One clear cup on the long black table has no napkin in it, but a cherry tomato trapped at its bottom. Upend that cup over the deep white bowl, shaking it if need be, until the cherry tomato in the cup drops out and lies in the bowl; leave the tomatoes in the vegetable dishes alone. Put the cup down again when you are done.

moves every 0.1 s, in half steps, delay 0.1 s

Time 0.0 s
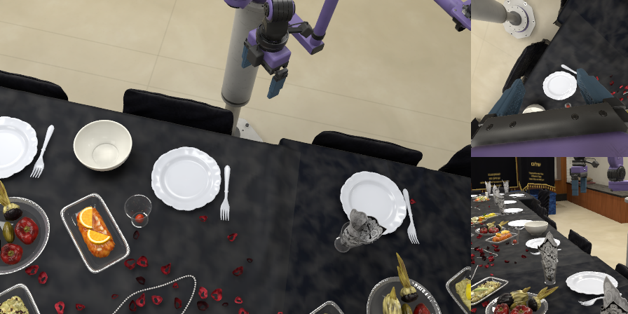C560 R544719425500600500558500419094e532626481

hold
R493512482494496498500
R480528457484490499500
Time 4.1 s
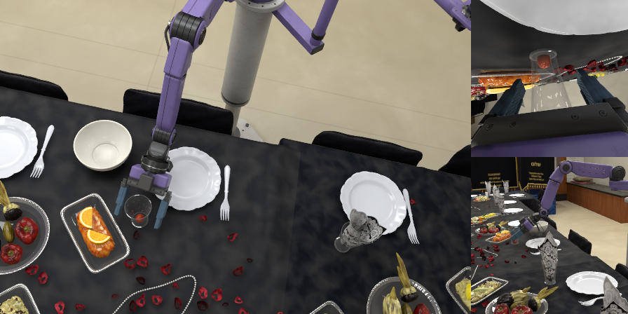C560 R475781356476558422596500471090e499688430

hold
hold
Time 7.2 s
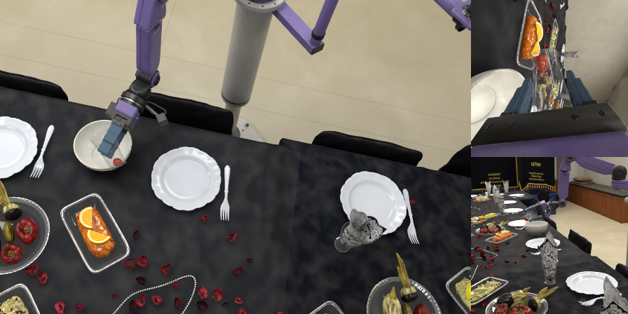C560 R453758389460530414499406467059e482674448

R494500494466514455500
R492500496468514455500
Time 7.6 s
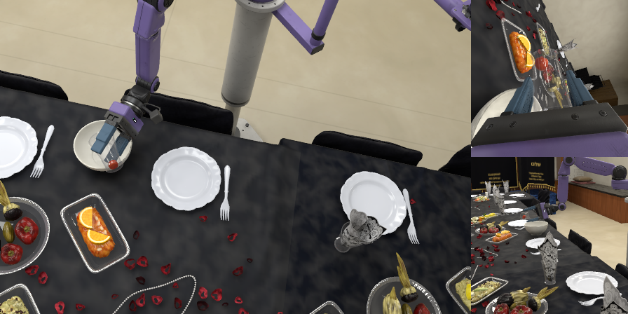C560 R452759387459522412462408494059e481679447

R488498504466510455500
R486498506464510451500
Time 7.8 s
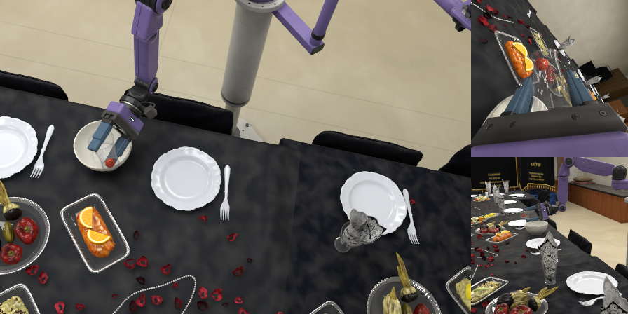C560 R451758387459518411447415507059e480681448

R482498509462508445500
R478498511458508441500
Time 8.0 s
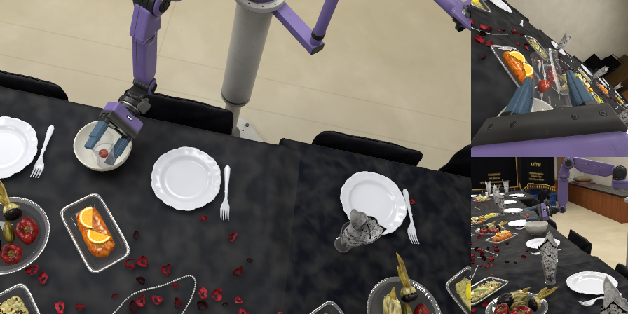C560 R450758388458514410433429520059e479683448

R478496513460506445500
R482498511466504453500
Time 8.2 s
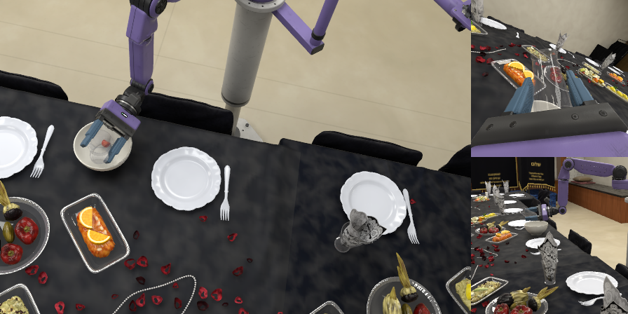C560 R447758389458509410420450532059e477686449

R490500506481502473500
hold
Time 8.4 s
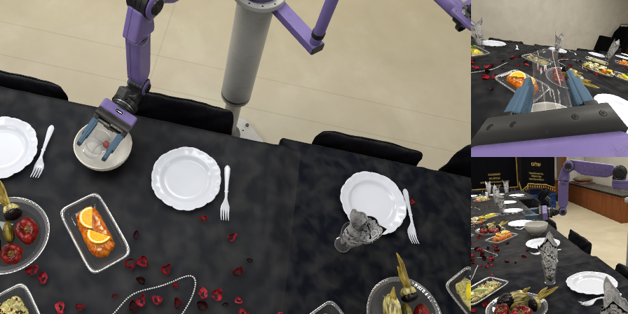C560 R445758391458504409413470539059e475688450

hold
R500500500500500500500
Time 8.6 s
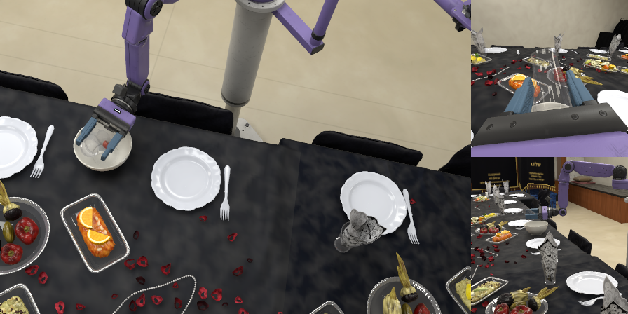C560 R445757391458503409412474540059e475689451

hold
R502498498504500504500
R513494484521496529500
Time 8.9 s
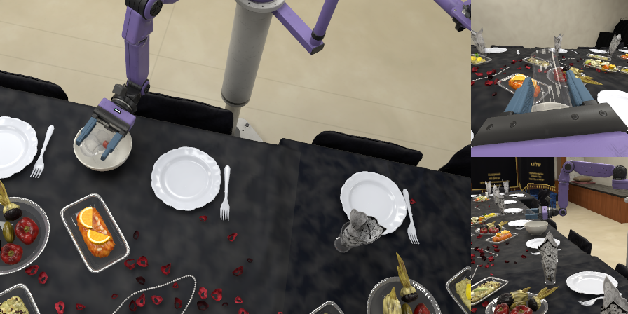C560 R445757391458504409412474540059e475689451

R527492467540492557500
R537490459550488570500
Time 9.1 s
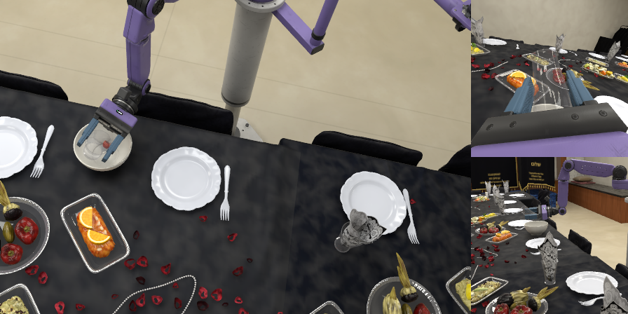C560 R447757388459507409417457534059e476687450

R538490455555484576500
R540494453555480578500
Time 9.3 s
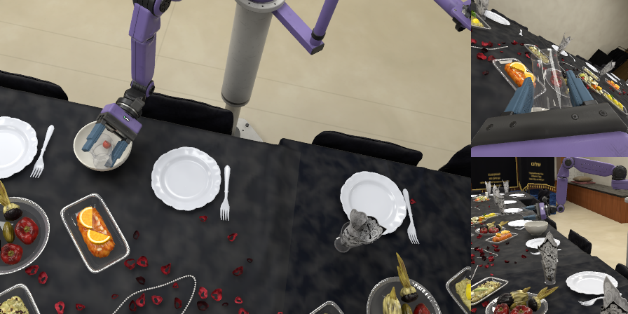C560 R451755383461514409432429519059e480682448

R540498453553476576500
R540500455551472576500
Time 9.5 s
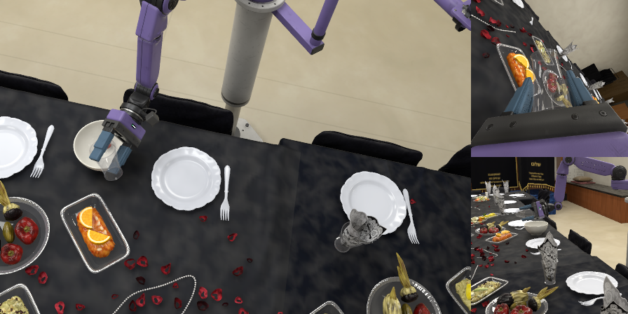C560 R455755378463522410456410497059e484678445

R538502455551470576500
R537508457549468576500
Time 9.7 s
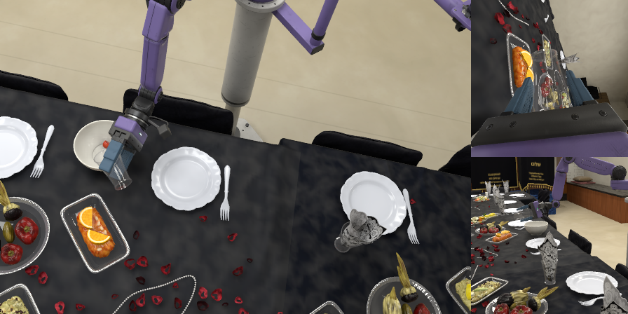C560 R460755373465529411485404475059e488675443

R535512459547464576500
R533518463547460576500
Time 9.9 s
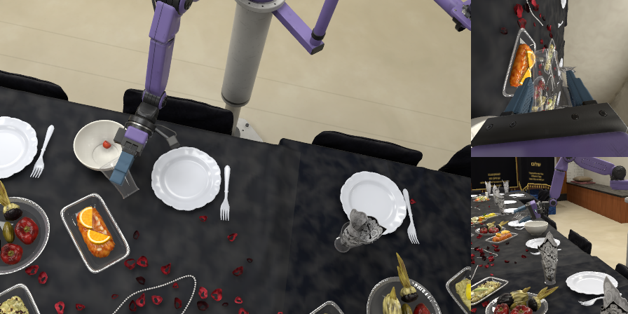C560 R464756368467535412517411458059e492673441

R533524465547458574500
R531528467545454573500
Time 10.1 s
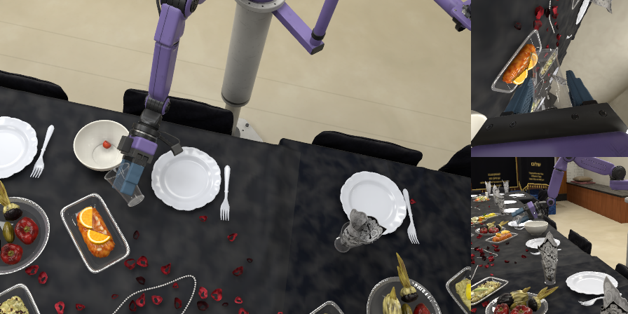C560 R467759364470542414548429449059e494673439

R525534471543452573500
R523546475542450571500
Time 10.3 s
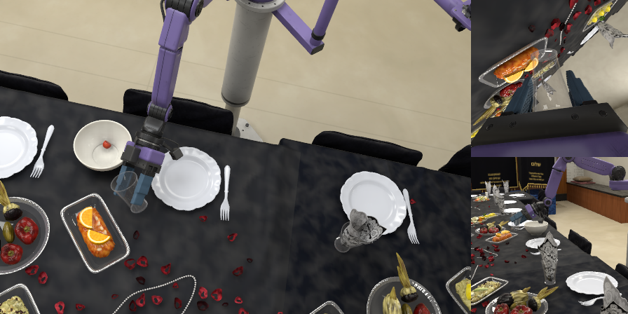C560 R471762360473548417574455450059e497674436

R521556479538450565500
R516560485526466543500
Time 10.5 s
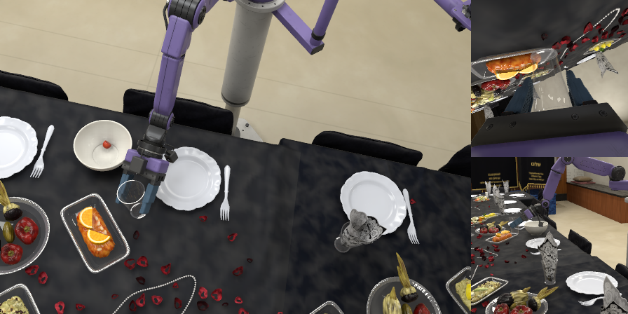C560 R473768358475554420591484461059e498676434

R510560490511486518500
R508550494
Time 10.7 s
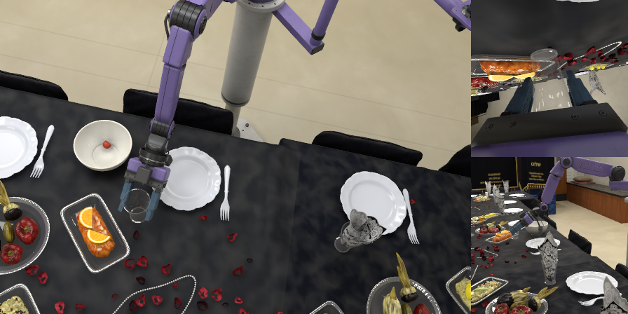C560 R475775356476557422595499470059e499681431

R500532498
R500516500500500500500
